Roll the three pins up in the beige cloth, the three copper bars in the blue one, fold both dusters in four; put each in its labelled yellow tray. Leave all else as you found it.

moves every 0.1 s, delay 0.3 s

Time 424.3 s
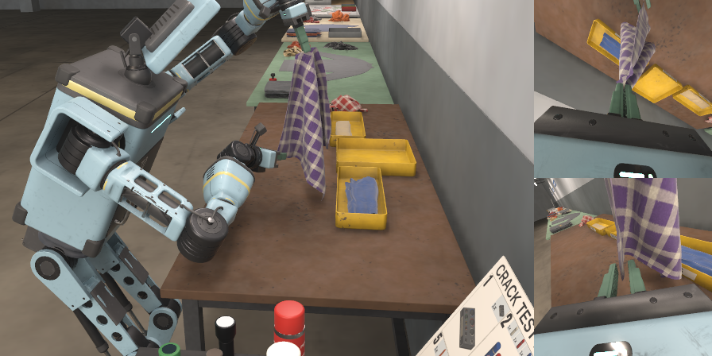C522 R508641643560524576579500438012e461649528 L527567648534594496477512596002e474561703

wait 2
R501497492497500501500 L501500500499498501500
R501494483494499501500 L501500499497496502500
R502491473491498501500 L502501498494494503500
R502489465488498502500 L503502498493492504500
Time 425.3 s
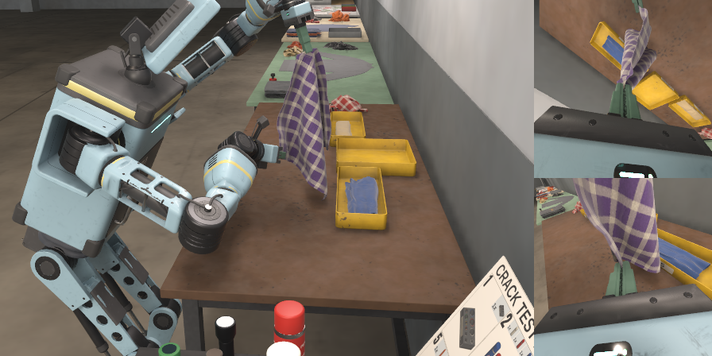C522 R509637630558537573580493441002e463638519 L528568647530595491466519592002e475562702

R504483464486498502500e493460479 L503502498491490504500
R505483464485497503500 L504503498491490505500
R506482464485497503500 L504505498491490505500
R506479465485497503500 L504504498491490504500
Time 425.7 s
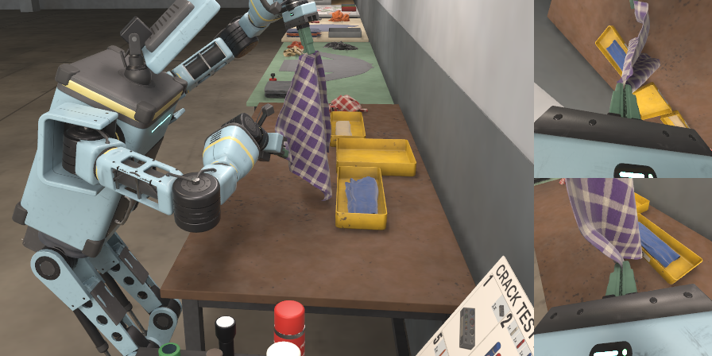C522 R510631616554552567582485445002e463619506 L529568646527595485453526584002e476564703

R506479467485498503500 L503505498491490505500
R507478468485498503500 L503506498491489505500
R508477469485497503500 L504507498491489505500
R509474471484497502500 L504507498491490505500
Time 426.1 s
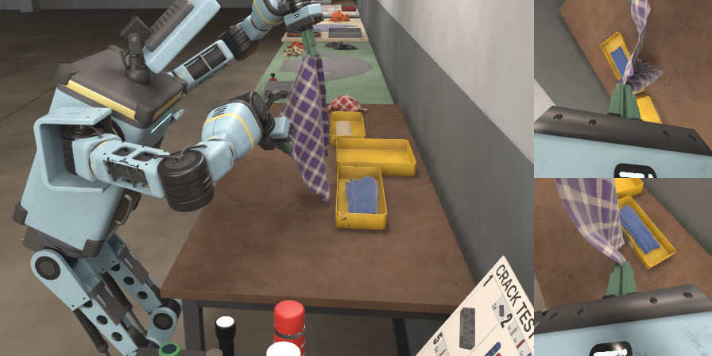C522 R513622599548569554585476454002e459604500 L531570645523594475437534570002e477566704

R509473473484497502500 L503508498491490505500e499507510
R509473475485498503500 L503508498491489504500
R510472478485498503500 L504509498491489504500
R511471479484497503500 L504509498490489505500
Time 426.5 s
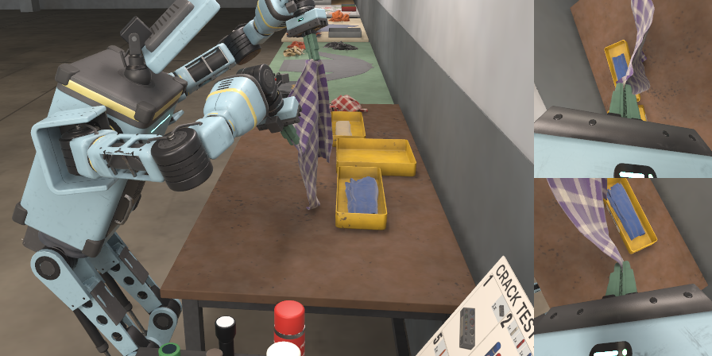C522 R516611586544581539588470464002e458593500 L532573644521592466425537554002e478570707

R512472481484497502500 L504510498490489505500
R512471483484498502500 L504511498491489505500
R512471485484498502500 L503511497491490505500
R512471486485498502500 L503511498491490505500
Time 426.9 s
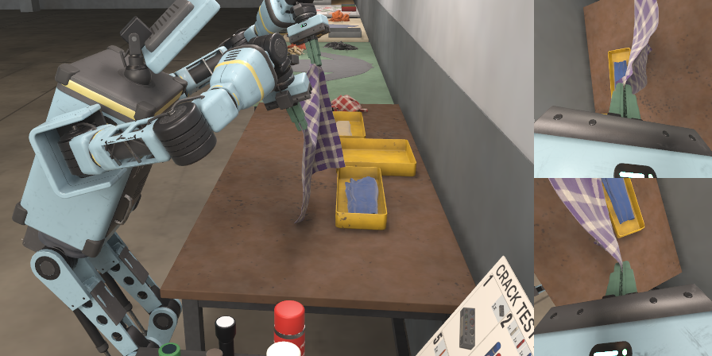C522 R521599576538590521591467475002e459582506 L534577644521588457414538535002e477574711

R510476489488498502500 L503509499493491504500
R507483492491498501500 L502506499495494502500
R504491495495499500500 L501502498497497501500
hold
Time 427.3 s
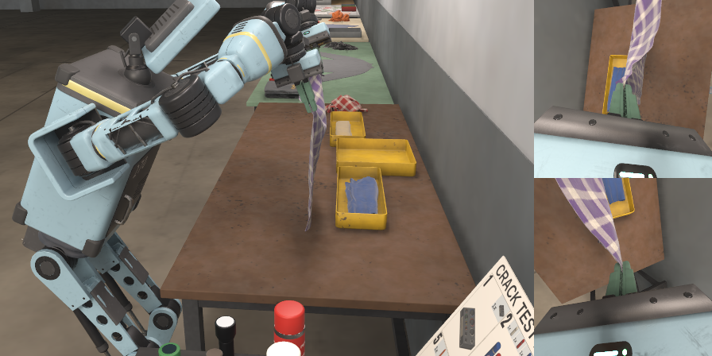C522 R526587569535594501593466485002e461571516 L536582643522583449408535516002e477579716

L500500500
hold
hold
hold
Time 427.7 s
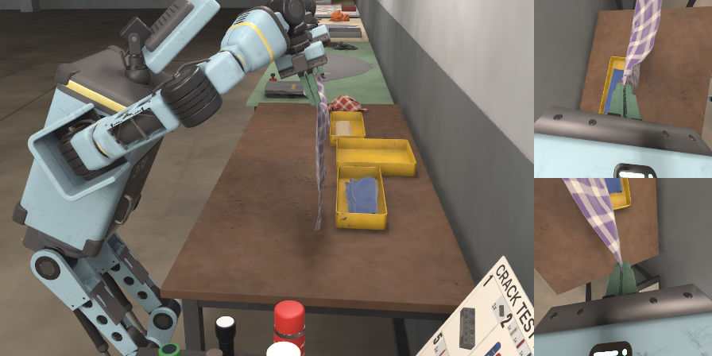C522 R527583568534594496593466489002e461568521 L536583642523581447407534511002e477581717

hold
R500501501
hold
hold
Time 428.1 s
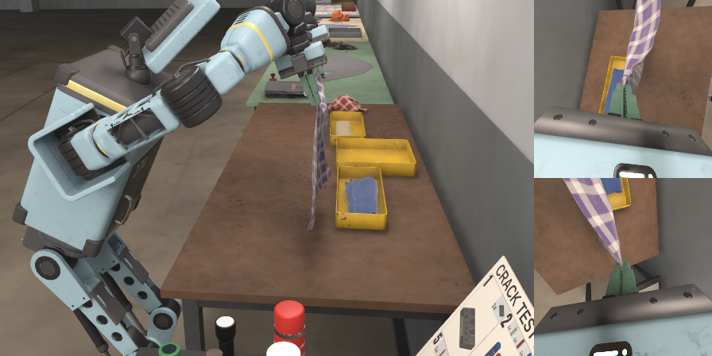C522 R527583568534594496593466489002e461568521 L536583642523581447407534511002e477581717

hold
hold
hold
hold
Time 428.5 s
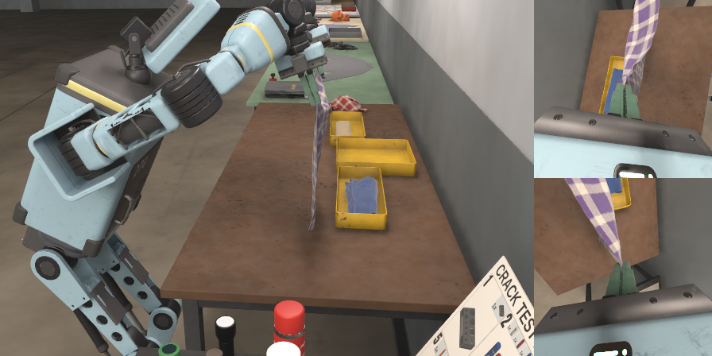C522 R527584568534594496593466489002e462568521 L536583642523581447407534511002e477581717

hold
hold
hold
hold
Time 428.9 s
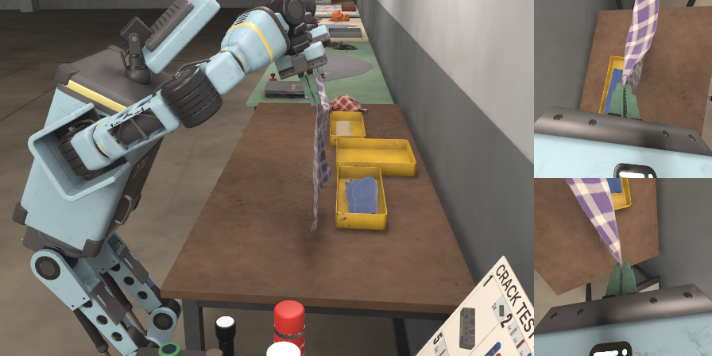C522 R527584568534594496593466489002e462568521 L536583642523581447407534511002e477581717

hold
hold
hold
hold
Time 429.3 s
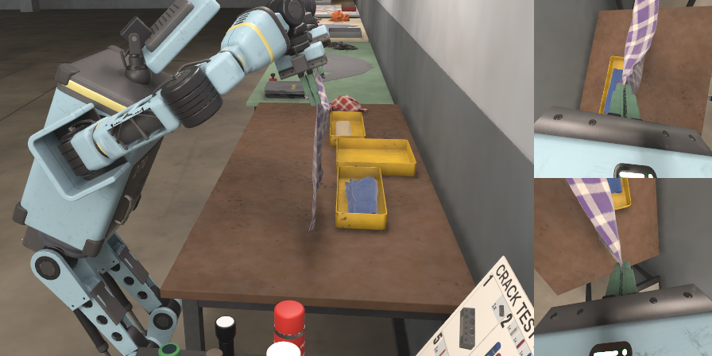C522 R527584568534594496593466489002e462568521 L536583642523581447407534511002e477581717

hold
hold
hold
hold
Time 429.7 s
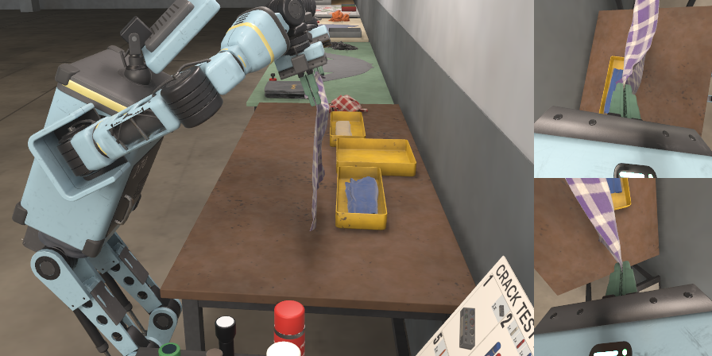C522 R527584568534594496593466489002e462568521 L536583642523581447407534511002e477581717

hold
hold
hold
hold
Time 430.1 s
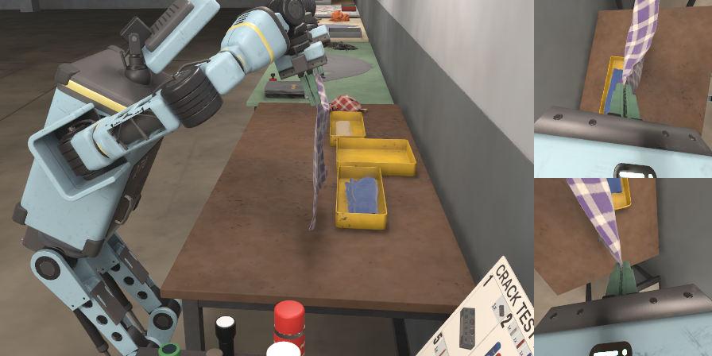C522 R527584568534594496593466489002e462568521 L536583642523581447407534511002e477581717

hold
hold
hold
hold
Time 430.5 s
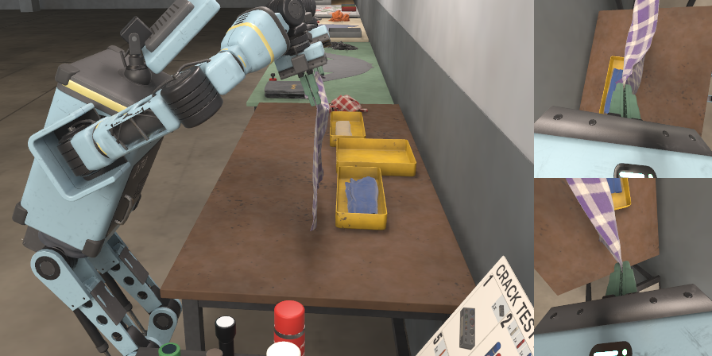C522 R527584568534594496593466489002e462568521 L536583642523581447407534511002e477581717

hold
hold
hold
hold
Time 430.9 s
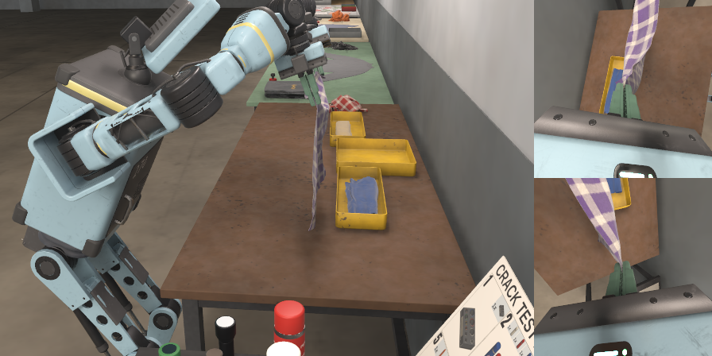C522 R527584568534594496593466489002e462568521 L536583642523581447407534511002e477581717

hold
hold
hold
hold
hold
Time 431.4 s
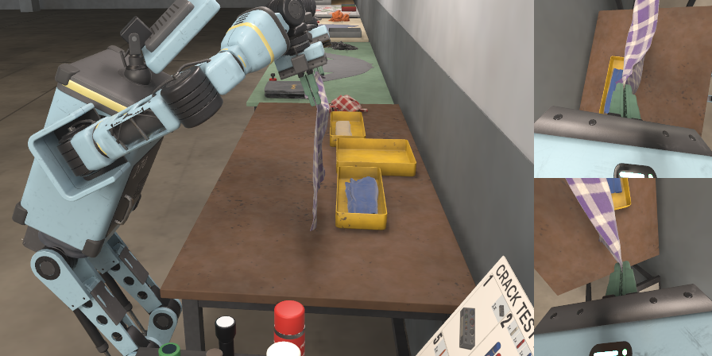C522 R527584568534594496593466489002e462568521 L536583642523581447407534511002e477581717

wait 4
R500504499 L501506500
R500509499 L501513500
R501515499 L502520501
R501518499 L502525501e497511510
R500520499 L500528501
R496520499500500501500e499507491 L496526502
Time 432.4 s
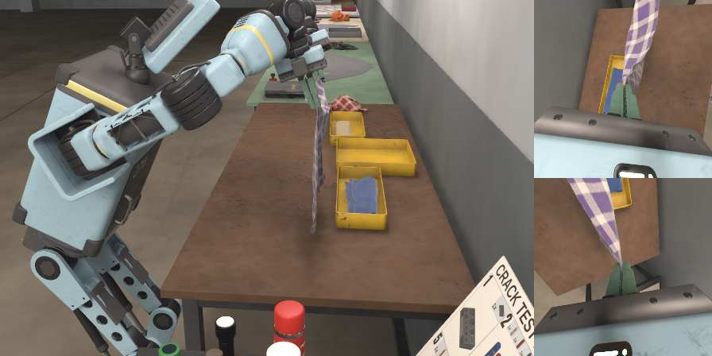C522 R527586568534594496593465488002e462569520 L536587642523581447407534511002e477583718

R490519500e497506489 L490524503
R484516501500499501500 L485521504500499501500
R478513502500499502500 L479516504
R474509502 L475511504501500502500
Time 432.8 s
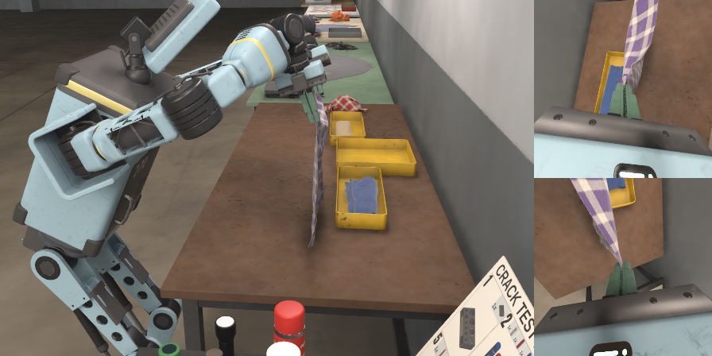C522 R526595567534594496593466489002e462573516 L535599643523581447407534511002e476588723

R473508502500500502500 L474509504
R473509502 L473509504500501502500
R474510503500500503500 L474510504500500502500e488502514
R474510503500500503500 L475511503500500503500e488501513
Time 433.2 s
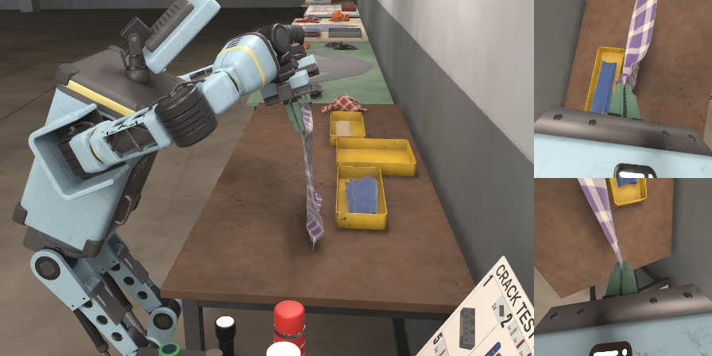C522 R517600568533594496594467489002e460575511 L526605645522582447406532511002e472592729

R474512504501500503500 L475512503500500503500
R475513503501500503500 L476513503501500503500
R475513503500500504500 L477513503501500503500
R476513503500500504500 L477514503500500503500
